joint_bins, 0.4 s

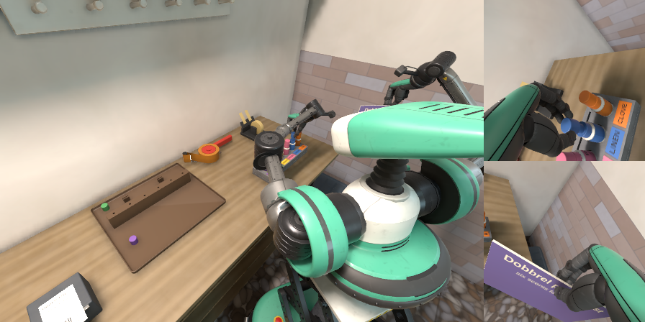R joints 130 87 -73 117 -95 107 -136, 395 -394 342, 0 0 -100, 94 -33 0, 0, tips 16 39 124, 25 51 126, 5 52 125, -10 43 56, -22 42 51. L joints 103 -7 -87 59 52 -77 54, 626 -135 141, 10 14 -98, -98 20 -8, 17, tips 15 -30 124, 24 -62 126, 6 -63 125, -10 -43 56, -22 -42 51. Torso joints 209. Base. Camera -159 440 717, 72 -27 -63, -34 -94 2

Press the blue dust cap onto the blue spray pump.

128 128 128 128 128 128 128 0 128 128 128 128 128 128 128 128 128 128 128 128 128 128 128 127 128 128 128 127 129 128 5 128 128 128 128 128 128 128 128 128 128 128 128 128 128 128 128 128 128 128
